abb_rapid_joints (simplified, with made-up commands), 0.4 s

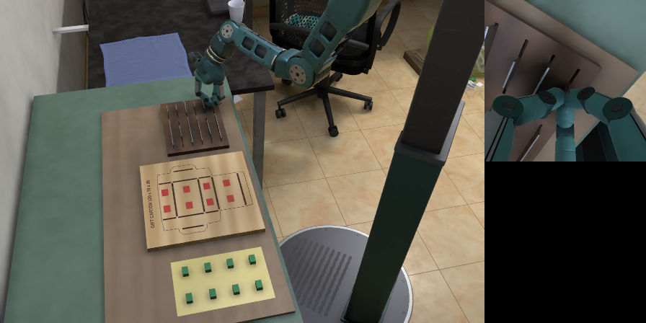R joints 16 16 79 34 -73 121, 513 -63 42, 0 0 -100, -77 -64 0, 0, tips 0 -9 152, 6 3 152, -6 3 151. Torso joints 766. Base. Camera -134 980 1016, 33 -62 -71, -89 -46 0
MoveAbsJ [16.0,16.4,78.8,33.7,-73.0,120.9], v10, fine, tool0;
g_MoveTo 0.0;
Set_thumb [0.0,-9.3,152.4];
Set_index [5.7,3.3,151.5];
Set_middle [-5.9,3.4,151.0];
Set_torso [766.3];
Set_base [0.0,0.0,0.0];

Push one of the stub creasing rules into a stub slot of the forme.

MoveAbsJ [15.4,16.5,85.0,34.9,-81.4,119.4], v80, fine, tool0;
g_MoveTo 18.0;
Set_thumb [0.0,12.7,139.4];
Set_index [-17.2,-10.3,132.9];
Set_middle [16.1,-10.1,134.0];
